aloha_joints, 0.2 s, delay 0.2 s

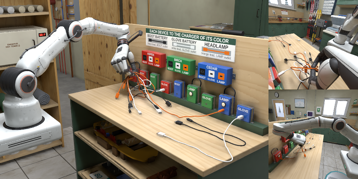R joints -19 54 49 -88 146 118, 683 57 126, 20 -40 -90, -88 -48 1, 0, tips 23 49 155, 27 69 155, 9 64 89, -14 61 79, -31 60 72. Torso joints 517. Base. Camera -276 -1300 570, 55 78 -30, 81 -58 -2
[-0.337, 0.941, 0.853, -1.530, 2.556, 2.066, 0.00, 0.023, 0.049, 0.155, 0.027, 0.069, 0.155, 0.009, 0.064, 0.089, -0.014, 0.061, 0.079, -0.031, 0.060, 0.072, 0.517, 0.000, 0.000, 0.000]

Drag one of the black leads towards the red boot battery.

[-0.380, 0.766, 1.158, -1.353, 2.147, 2.218, 0.00, 0.026, 0.065, 0.148, 0.030, 0.056, 0.147, 0.009, 0.064, 0.089, -0.015, 0.061, 0.079, -0.031, 0.059, 0.072, 0.517, 0.000, 0.000, 0.000]
